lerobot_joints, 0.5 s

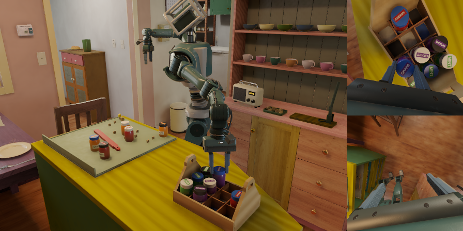R joints 138 62 -123 110 -67 94 -138, 399 -310 302, 0 0 -100, 0 -100 0, 110. L joints 111 136 -82 40 62 -81 8, -213 796 99, -5 19 -98, 96 27 0, 43. Torso joints 476. Base. Camera -252 1667 624, 21 -91 -34, -97 -22 -1
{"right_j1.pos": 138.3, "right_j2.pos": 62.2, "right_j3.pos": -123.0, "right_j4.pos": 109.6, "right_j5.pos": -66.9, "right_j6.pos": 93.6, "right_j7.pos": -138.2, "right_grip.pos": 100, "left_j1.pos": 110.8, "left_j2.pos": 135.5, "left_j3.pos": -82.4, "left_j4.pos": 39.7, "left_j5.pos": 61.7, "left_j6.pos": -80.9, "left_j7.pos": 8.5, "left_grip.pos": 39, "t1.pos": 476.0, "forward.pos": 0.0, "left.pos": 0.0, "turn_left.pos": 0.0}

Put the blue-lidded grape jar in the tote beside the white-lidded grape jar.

{"right_j1.pos": 138.3, "right_j2.pos": 62.2, "right_j3.pos": -123.0, "right_j4.pos": 109.6, "right_j5.pos": -66.9, "right_j6.pos": 93.6, "right_j7.pos": -138.2, "right_grip.pos": 100, "left_j1.pos": 113.6, "left_j2.pos": 135.2, "left_j3.pos": -84.4, "left_j4.pos": 37.4, "left_j5.pos": 60.8, "left_j6.pos": -78.4, "left_j7.pos": 7.5, "left_grip.pos": 52, "t1.pos": 476.0, "forward.pos": -0.1, "left.pos": 0.0, "turn_left.pos": 0.0}
